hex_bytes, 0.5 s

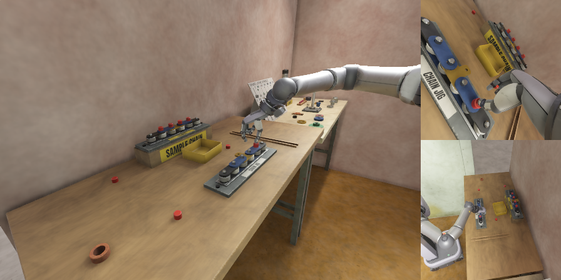R 132 264 638, 0 100 0, -91 -1 41, 14, tips 13 21 105, 13 58 105, 5 36 62, -8 34 55. Base. Camera 340, -2 38 93, 100 6 0

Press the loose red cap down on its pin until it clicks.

8027F4885800800800D1D7FC7F27FB800800800800800800800800800800800800
